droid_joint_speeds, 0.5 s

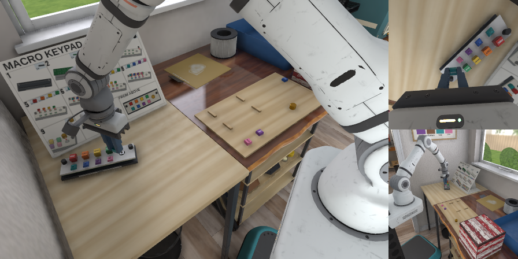R joints -9 45 94 0 41 -86, 635 87 73, 1 0 -100, 100 9 0, 17. Torso joints 483. Base. Camera 202 366 577, 37 -61 -70, -87 -49 -4

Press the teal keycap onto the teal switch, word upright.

[-0.11, 0.19, -0.41, 0.00, 0.21, -0.61, 1.00, 0.000, 0.000, 0.000, 0.000]
